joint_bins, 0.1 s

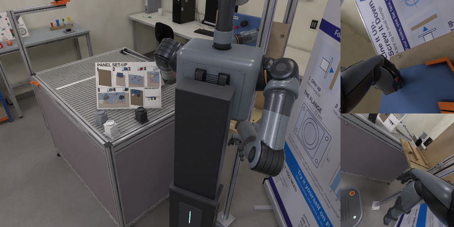R joints -59 13 -34 131 5 -41 -33, 199 -106 942, -1 -1 -100, 77 64 -1, 96, tips 17 -13 122, 29 106 123, 6 107 125, -18 107 121. L joints 38 25 -40 93 -13 1 -12, 683 -64 1390, 96 -29 0, 26 87 -42, 6, tips 17 -35 123, 24 -55 124, 6 -61 124, -14 -42 56. Torso joints 903. Base. Camera -827 -199 1854, 75 34 -57, 42 -91 0

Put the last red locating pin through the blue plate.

128 128 128 128 128 128 128 255 128 128 128 128 128 128 128 128 128 128 128 128 129 127 128 126 128 128 128 0 127 135 130 128 125 130 128 123 130 128 128 128 128 128 128 128
